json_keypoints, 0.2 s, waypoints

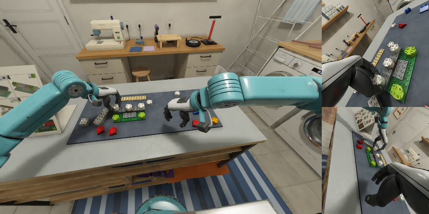R 410 -98 960, 0 0 -100, 71 70 0, 43, tips 15 18 124, 23 76 126, 6 75 125. L 561 175 923, 0 0 -100, -87 49 0, 24, tips 15 -27 124, 23 -65 125, 6 -65 125. Base. Head -7 47. Camera 165 -10 1317, 68 -8 -73, -12 -99 0
{"right": {"points": [409.9, -98.2, 1079.9, 388.0, -120.5, 959.8, 432.7, -76.5, 959.9], "thumb": [14.9, 17.8, 123.9], "index": [23.5, 75.6, 125.7], "middle": [5.9, 75.4, 125.2]}, "left": {"points": [561.7, 175.7, 1043.1, 542.1, 186.2, 923.2, 580.2, 164.7, 923.0], "thumb": [14.9, -26.6, 124.0], "index": [23.4, -65.5, 125.3], "middle": [5.5, -65.3, 124.9]}, "base": [0.0, 0.0, 0.000], "head": [-0.120, 0.822]}

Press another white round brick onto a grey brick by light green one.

{"right": {"points": [409.9, -98.2, 1079.8, 388.0, -120.4, 959.8, 432.7, -76.5, 959.8], "thumb": [15.1, 17.6, 124.0], "middle": [5.8, 75.3, 125.2]}, "left": {"points": [561.4, 173.9, 1036.6, 549.1, 181.6, 916.6, 574.4, 167.4, 916.6], "thumb": [17.9, -51.6, 115.9], "index": [21.6, -52.6, 121.4], "middle": [5.4, -54.8, 120.7]}, "head": [-0.117, 0.822]}
